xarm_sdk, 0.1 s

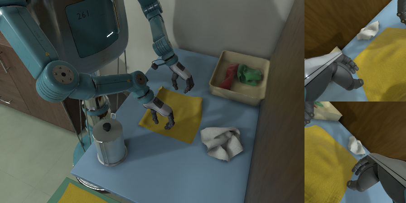R 426 15 851, 2 0 -100, 97 26 2, 30, tips 15 24 124, 21 69 125, 4 69 125. L 367 239 852, 2 0 -100, -97 -26 -2, 29, tips 15 -25 124, 21 -69 125, 4 -69 125. Base. Camera 791 -495 1582, -45 55 -70, 77 63 0
right.set_servo_cartesian([425.7, 14.6, 851.4, 179.1, 0.1, 104.9])
right.set_gripper_position(264)
right.move_thumb(15.2, 24.3, 124.5)
right.move_index(21.3, 69.2, 125.2)
right.move_middle(4.0, 69.1, 125.1)
left.set_servo_cartesian([367.0, 239.0, 851.9, -178.9, -0.2, -75.1])
left.set_gripper_position(260)
left.move_thumb(15.1, -24.9, 124.1)
left.move_index(20.9, -69.1, 125.3)
left.move_middle(4.0, -69.3, 125.4)
base.move(0.0, 0.0, 0.0)

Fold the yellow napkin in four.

right.set_servo_cartesian([425.0, 15.4, 845.2, 179.0, 0.1, 104.9])
right.move_thumb(15.4, 24.1, 124.5)
right.move_middle(4.1, 69.2, 125.1)
left.set_servo_cartesian([367.0, 239.0, 845.7, -178.9, -0.3, -75.1])
left.set_gripper_position(261)
left.move_thumb(15.4, -25.4, 124.2)
left.move_index(20.9, -69.3, 125.3)
left.move_middle(4.0, -68.6, 125.3)
base.move(0.0, 0.1, 0.0)
